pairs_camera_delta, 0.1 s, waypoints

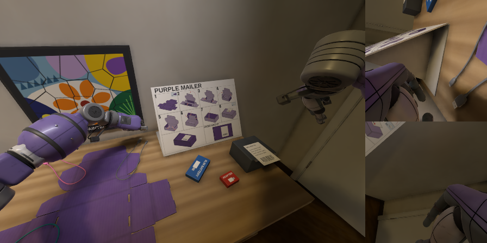R 386 -18 376, 60 71 36, 27 -61 75, 14, tips 15 27 124, 15 67 126, 6 44 74, -10 40 66. L -218 39 638, -3 26 96, -100 3 -4, 12, tips 18 -28 107, 18 -66 107, 6 -43 74, -10 -40 66. Base. Head 0 33. Camera 441, 0 -84 -54

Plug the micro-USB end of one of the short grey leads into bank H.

R: position x=+0 y=+0 z=+0 rotation rx=+0.0 ry=-0.2 rz=-0.4 grip=-1 thumb thumb_x=+0 thumb_y=+0 thumb_z=+0 index index_x=+1 index_y=+0 index_z=+0 middle middle_x=+0 middle_y=+0 middle_z=+0 ring ring_x=+0 ring_y=+0 ring_z=+0 | L: position x=+1 y=+34 z=+21 grip=+1 thumb thumb_x=+0 thumb_y=+0 thumb_z=-1 index index_x=+0 index_y=+0 index_z=+0 middle middle_x=+0 middle_y=+0 middle_z=+1 ring ring_x=+0 ring_y=+0 ring_z=+0 | head pan=-0.2 tilt=+0.1
